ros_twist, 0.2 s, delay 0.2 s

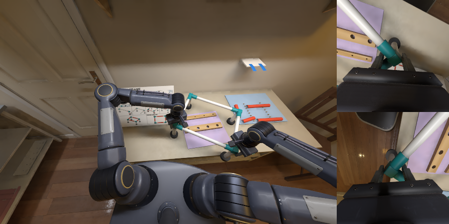R 280 -332 155, 0 -1 -100, 91 42 0, 50. L 396 0 154, 0 -1 -100, -45 89 -1, 50. Base. Camera 46 7 780, 58 7 -81, 11 -99 0

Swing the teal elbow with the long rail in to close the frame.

right_twist: {linear: {x: 0.041, y: -0.012, z: -0.028}, angular: {x: 0.07, y: 0.28, z: 0.00}}
right_gripper: {position: 0.040}
left_twist: {linear: {x: 0.042, y: -0.013, z: -0.031}, angular: {x: 0.10, y: 0.31, z: 0.00}}
left_gripper: {position: 0.040}
cmd_vel: {linear: {x: 0.000, y: 0.000}, angular: {z: 0.00}}
